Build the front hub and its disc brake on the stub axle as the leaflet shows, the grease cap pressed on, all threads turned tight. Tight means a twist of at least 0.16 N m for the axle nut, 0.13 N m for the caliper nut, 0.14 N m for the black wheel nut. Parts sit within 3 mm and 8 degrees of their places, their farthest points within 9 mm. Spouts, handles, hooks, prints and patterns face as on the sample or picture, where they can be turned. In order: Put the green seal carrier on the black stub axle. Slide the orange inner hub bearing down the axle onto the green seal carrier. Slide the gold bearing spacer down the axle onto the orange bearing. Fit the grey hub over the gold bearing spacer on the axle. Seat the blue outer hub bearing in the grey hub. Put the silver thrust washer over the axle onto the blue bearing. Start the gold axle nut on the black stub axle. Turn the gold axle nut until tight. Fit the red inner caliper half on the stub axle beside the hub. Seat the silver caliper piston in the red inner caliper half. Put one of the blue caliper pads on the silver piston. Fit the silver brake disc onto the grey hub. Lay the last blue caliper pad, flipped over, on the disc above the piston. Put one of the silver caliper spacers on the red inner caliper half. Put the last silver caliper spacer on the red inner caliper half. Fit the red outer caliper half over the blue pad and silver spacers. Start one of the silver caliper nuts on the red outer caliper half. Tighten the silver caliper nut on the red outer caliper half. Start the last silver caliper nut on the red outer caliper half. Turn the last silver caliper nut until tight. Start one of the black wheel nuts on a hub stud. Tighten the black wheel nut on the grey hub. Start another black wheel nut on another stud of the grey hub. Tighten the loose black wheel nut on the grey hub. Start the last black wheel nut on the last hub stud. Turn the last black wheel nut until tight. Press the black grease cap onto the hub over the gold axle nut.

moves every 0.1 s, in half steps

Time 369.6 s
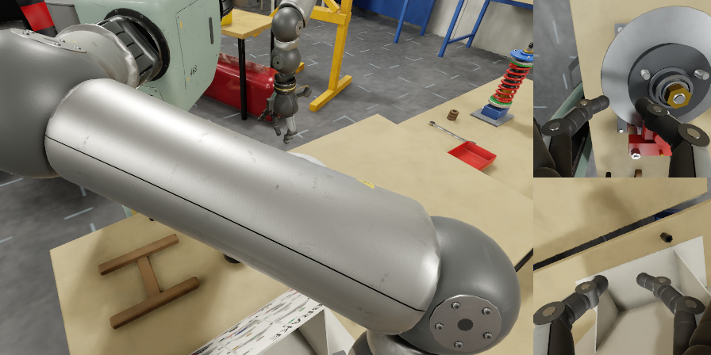C543 R516619263500600500406500467031t500475644i523603629m500524646r477602629e454530299 L509636449500600500557500418028t500524645i523398630m500478646r477401632e533519499

R397542452500468500500e423542468 L567486604500428498500e478520653
R399538456500470500500e423548472 L561486607500428500500e466544659
R411530466500474500500e431552478 L555486609500430500500e454556651
R421528472500480500500e444548485 L553486613502430498500
R446518481500486500500e464530493 L549488615502430498500
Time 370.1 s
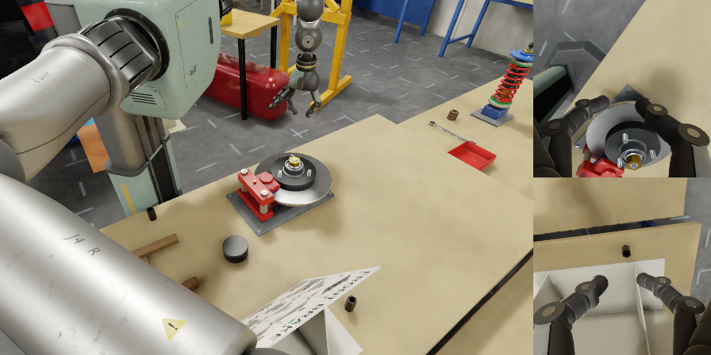C543 R492629252500600500416501446031t500475644i523603629m500524646r477602629e433543292 L525632478500600499596500471028t500524645i523397629m500478646r477401632e522528541

R466510489498492500500e480518496 L545488611502430498500
Re496508498 L538488603502438498500
R496498502 L532490587502450500500
L521492560500464500500
L513494536502478498500
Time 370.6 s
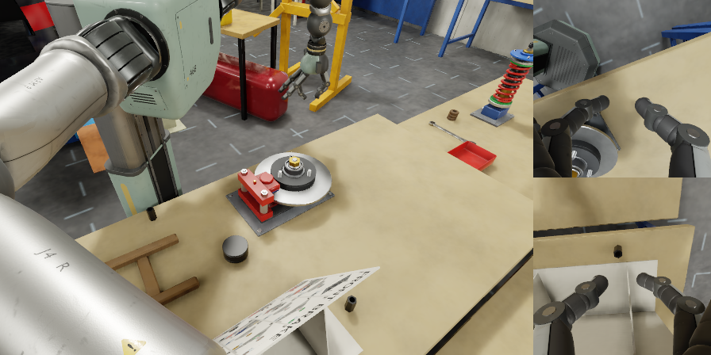C543 R489630251500600500417500444031t500475644i523603629m500524646r477602629e430546292 L534630501500600499598500518027t500524645i523397629m500478646r477401632e504537562

L504496516502492498500
hold
L498500500500500500500
hold
hold
hold
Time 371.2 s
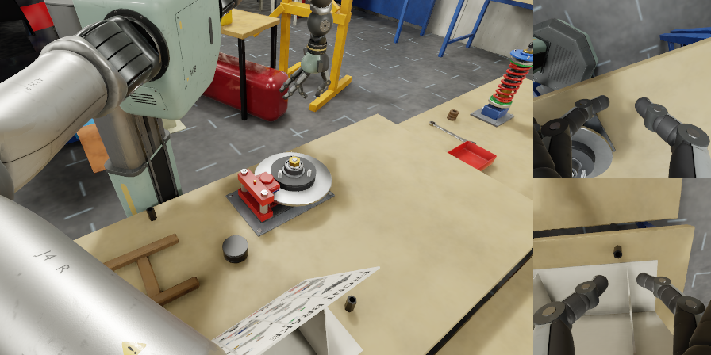C543 R489630251500600500417500444031t500475644i523603629m500524646r477602629e430545292 L534630501500600500598500520027t500524645i523397629m500478646r477401632e503537563

R498496504
R498496506
hold
hold
hold
R496504512500496500500
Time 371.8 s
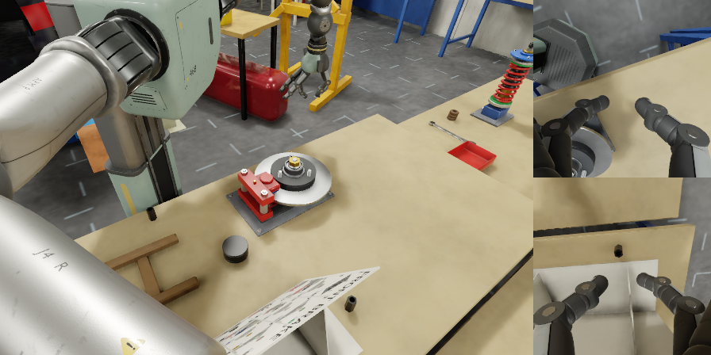C543 R489630252500600500417500444031t500475644i523603629m500524646r477602629e429546292 L534630501500600500598500520027t500524645i523397629m500478646r477401632e503537563

R496514520500492500500
R495522524502492500500
R495530522502494500500
R496550516500496500500
R496570510e510522498
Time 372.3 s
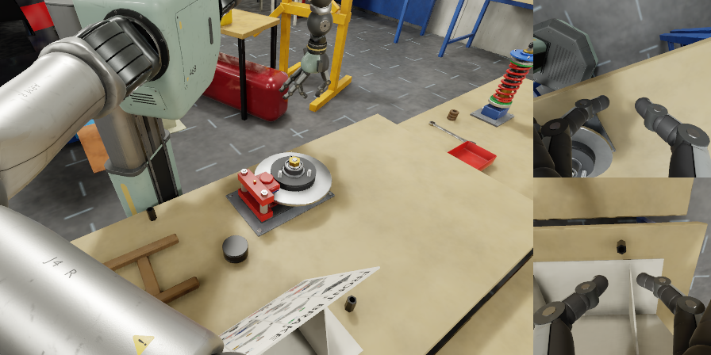C543 R488638257500600500420500439031t500475644i523603629m500524646r477602629e427549292 L534630501500600500598500520027t500524645i523397629m500478646r477401632e503537563

R498580506e514526498
R496580504e518526500
R498558502e514518500
R498534502
R498512502
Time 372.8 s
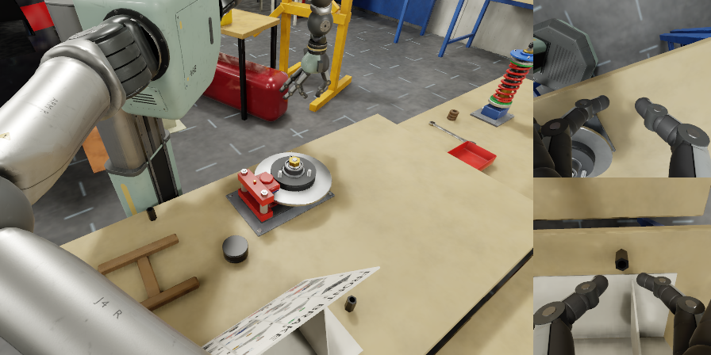C543 R489656257500600500421500439031t500475644i523603629m500524646r477602629e430554291 L534630501500600500598500520027t500524645i523397629m500478646r477401632e503537563

hold
hold
R500498502
R500500502500498500500
R498506502
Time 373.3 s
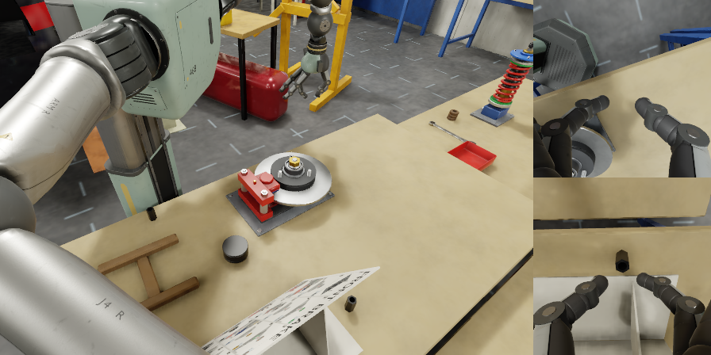C543 R488657257500600500421500439031t500475644i523603629m500524646r477602629e430554291 L534630501500600500598500520027t500524645i523397629m500478646r477401632e503537563

R498514502500498500500
R498524502500498500500
R498530502500496500500
R498528500
R498524502
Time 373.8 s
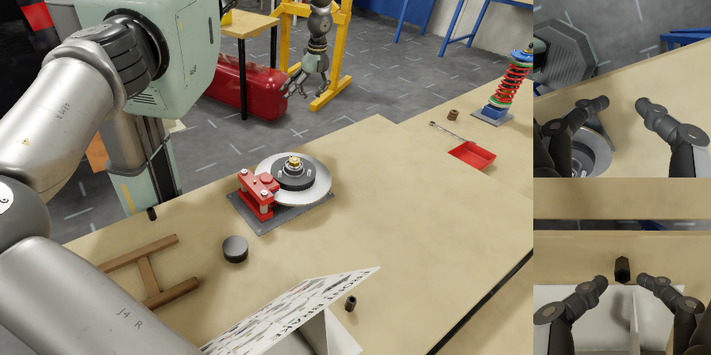C543 R488664257500600501422500437031t500475644i523603629m500524646r477602629e433556292 L534630501500600500598500520027t500524645i523397629m500478646r477401632e503537563

R498520502
R498514502m500499500
R498506502t500504500m500495500
Rt500508500m500492500
Rt500510500m500490500
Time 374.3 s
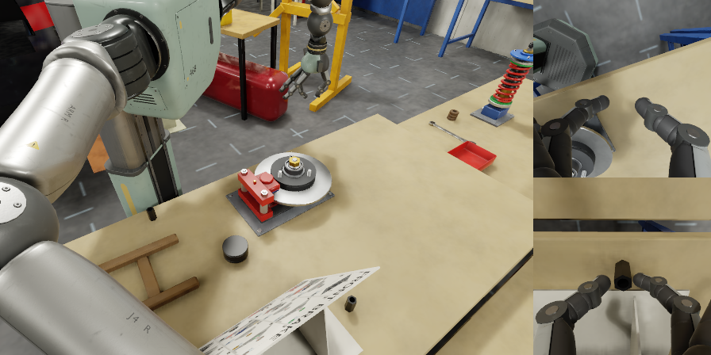C543 R489667257500600500422500437021t500480644i523603629m500518647r477602629e435557292 L534630501500600500598500520027t500524645i523397629m500478646r477401632e503537563

Rt500503499i500499501m500495498r500499501
Rt500508498i500495504m500486495r500495504
Rt500513495i500494505m500479490r500494505
Rt500514494i500494505m500479490r500494505
Rt500515494i500494505m500479491r500494505
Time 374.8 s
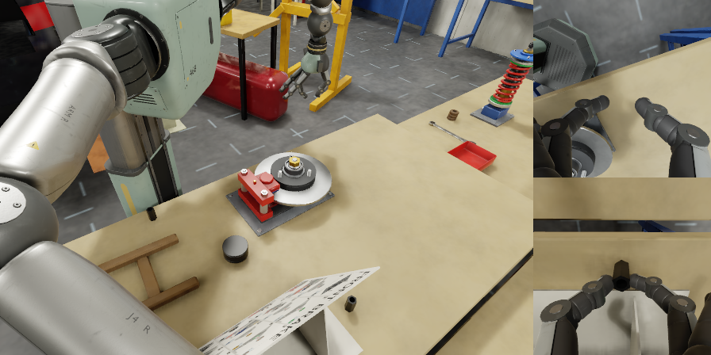C543 R488667257500600500422500437013t500483644i523597634m500514645r477596634e435557292 L534630501500600500598500520027t500524645i523397629m500478646r477401632e503537563

R498492502i500494505r500494505
R498488502i500493505r500493505
R500484502i500493504r500494504
R502478504
R512466510500494500500i500495503m500478490r500496502
